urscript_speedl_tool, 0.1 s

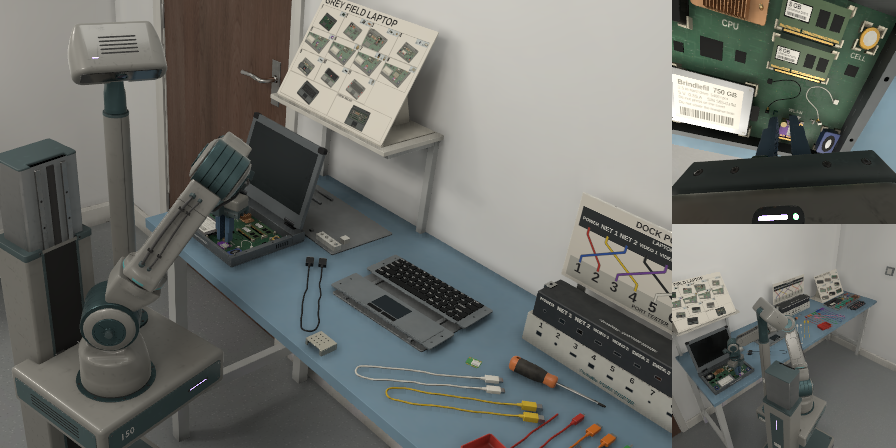R -204 981 1677, 0 100 0, 87 0 -49, 14. Base. Camera 1013, 4 48 87, 100 -8 0

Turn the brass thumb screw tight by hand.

speedl(in_tool([0.000, 0.000, 0.000, 0.00, 0.00, -0.03]), a=5)
rq_move(239)
set_base([0.000, 0.000, 0.00])
